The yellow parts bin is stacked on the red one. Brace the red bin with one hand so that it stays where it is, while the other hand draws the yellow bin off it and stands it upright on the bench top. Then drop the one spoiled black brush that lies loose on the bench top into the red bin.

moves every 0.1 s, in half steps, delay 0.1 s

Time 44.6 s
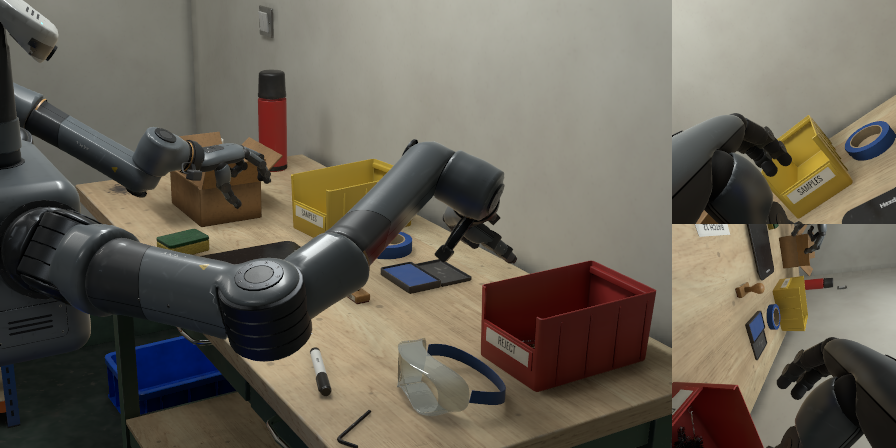C520 R560630590560571537453494588062t516508624i527586625m506586625r487540566e483610491 L459646715542585533433553448060t517492624i527416625m506415625r487460566e338589687

hold
hold
hold
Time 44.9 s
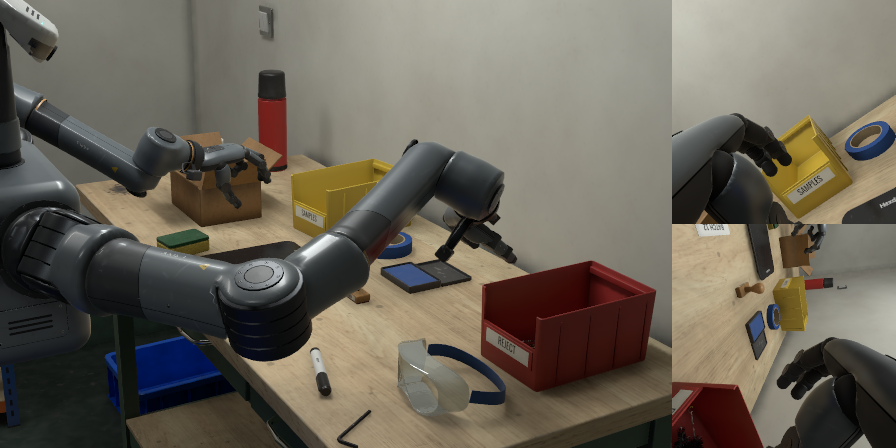C520 R560630590560571537453494588062t516508624i527586625m506586625r487540566e483610491 L459646715542585533433553448060t517492624i527416625m506415625r487460566e338589687

hold
hold
hold
hold
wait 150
done
